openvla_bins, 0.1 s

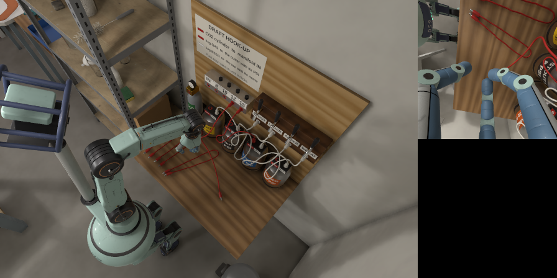R -91 45 1235, -13 45 88, 88 -36 31, 20, tips 0 -34 147, 9 5 147, -8 5 146. Base. Camera 1444, 0 -49 -87

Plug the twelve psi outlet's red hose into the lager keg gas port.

127 140 132 126 111 108 35 128 128 128 128 128 128 128 128 128 128 128 128
